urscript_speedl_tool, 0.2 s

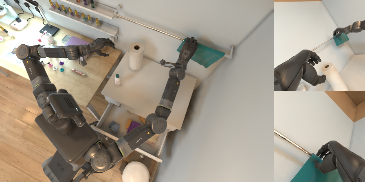R 342 664 628, 41 34 85, 14 -94 31, 16, tips 15 31 123, 21 62 125, 4 63 125, -13 59 122, -28 59 109. L -133 738 605, 64 73 24, -62 67 -40, 48, tips 15 -15 124, 21 -78 126, 4 -79 126, -12 -79 122, -28 -81 109. Base. Camera 1397, 4 91 41, 100 -5 0

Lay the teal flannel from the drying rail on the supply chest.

speedl(in_tool([0.036, 0.001, 0.001, 0.00, 0.00, 0.00]), a=5) # right
rq_move(252) # right
set_thumb([0.000, 0.000, 0.000]) # right
set_index([0.000, 0.000, 0.000]) # right
set_middle([0.000, 0.000, 0.000]) # right
set_ring([0.000, 0.000, 0.000]) # right
set_little([0.000, 0.000, 0.000]) # right
speedl(in_tool([0.000, 0.000, 0.000, 0.00, 0.00, 0.00]), a=5) # left
rq_move(127) # left
set_thumb([0.000, 0.000, 0.000]) # left
set_index([0.000, 0.000, 0.000]) # left
set_middle([0.000, 0.000, 0.000]) # left
set_ring([0.000, 0.000, 0.000]) # left
set_little([0.000, 0.000, 0.000]) # left
set_base([0.000, 0.000, 0.00])
